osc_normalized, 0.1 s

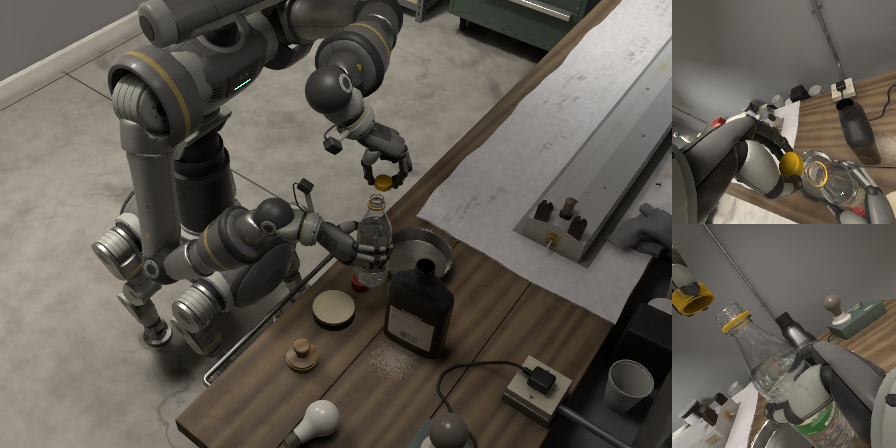R 660 -99 162, 50 84 -20, 86 -50 1, 46, tips 12 13 104, 17 73 106, 3 71 105, -10 74 102, -24 80 90. L 655 -94 299, 0 0 -100, -80 -61 0, 26, tips 12 -18 104, 20 -57 105, 5 -56 105, -8 -35 48, -18 -34 44. Camera 1106 -824 1106, -41 54 -73, 79 61 1

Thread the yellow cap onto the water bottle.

[-0.002, 0.034, -0.001, -0.006, 0.001, 0.006, 0.23, 0.000, 0.000, 0.000, 0.000, 0.000, 0.000, 0.000, 0.000, 0.000, 0.000, 0.000, 0.000, 0.000, 0.000, 0.000, 0.000, 0.000, 0.000, 0.000, 0.000, 0.000, 0.73, -0.001, -0.014, 0.000, 0.000, 0.000, 0.000, 0.000, 0.000, 0.000, 0.000, 0.000, 0.000, 0.000, 0.000, 0.000]
